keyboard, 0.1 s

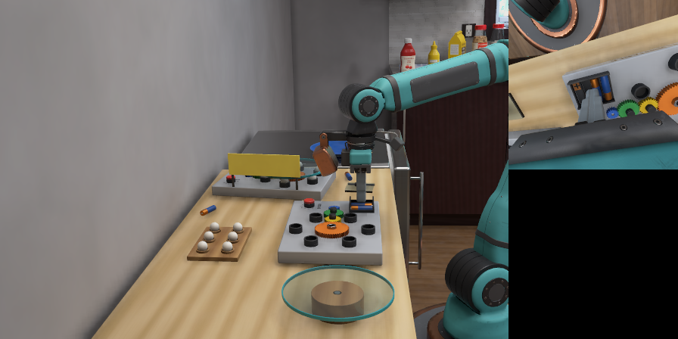R 228 473 1353, 0 100 0, -20 0 -98, 0. Camera 1392, -2 28 96, 100 6 0

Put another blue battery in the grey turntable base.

> d1 r3 w19 k1 e5
